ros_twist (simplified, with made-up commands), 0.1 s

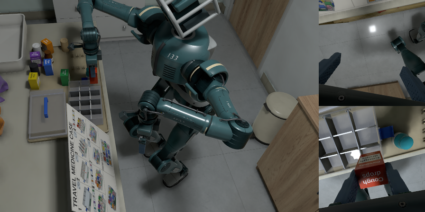R 360 -206 952, 0 -1 -100, -42 -91 1, 47. L 381 268 1022, 0 0 -100, -72 -69 0, 110. Base. Camera 782 780 2008, -42 -48 -77, -82 57 9

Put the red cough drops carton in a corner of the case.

right_twist: {linear: {x: 0.005, y: -0.004, z: -0.081}, angular: {x: 0.00, y: 0.00, z: 0.00}}
right_gripper: {position: 0.044}
left_twist: {linear: {x: 0.000, y: 0.000, z: 0.000}, angular: {x: 0.00, y: 0.00, z: 0.00}}
left_gripper: {position: 0.110}
cmd_vel: {linear: {x: 0.000, y: 0.000}, angular: {z: 0.00}}
